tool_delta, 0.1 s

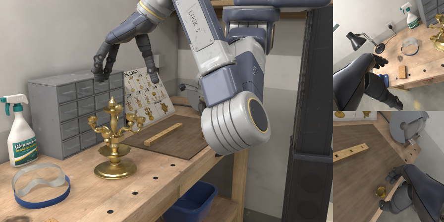R 165 442 1370, -1 100 0, 22 0 98, 51, tips 15 14 124, 24 80 125, 7 80 125, -10 41 66, -21 39 60. L -81 122 695, 0 100 0, 96 0 -28, 96, tips 15 12 123, 21 -106 124, 4 -106 125, -13 -107 122, -28 -104 102. Base. Camera 536, 0 28 96, 100 0 0

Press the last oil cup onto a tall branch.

R490513513500499509501t500500500i500500500m500500500r500500500l500500500 L500500500500500500500 B500500500
